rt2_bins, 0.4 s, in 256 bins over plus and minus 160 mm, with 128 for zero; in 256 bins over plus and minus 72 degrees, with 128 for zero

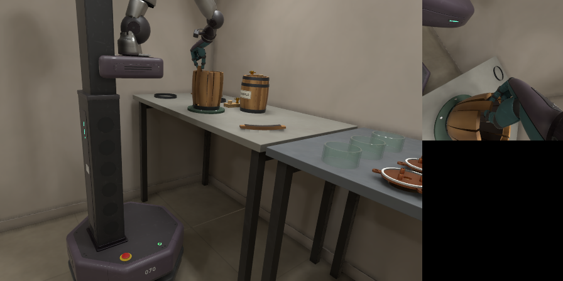R 395 25 1029, 27 9 -96, -24 97 2, 10, tips 16 29 124, 16 62 126, 7 46 62, -11 43 56, -22 42 51. Base. Camera -386 -1122 1073, 58 76 -29, 80 -59 6

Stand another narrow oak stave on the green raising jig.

0 131 128 126 128 129 128 255 127 128 128 128 129 128 128 128 128 128 128 128 128 128 128 128 128 128
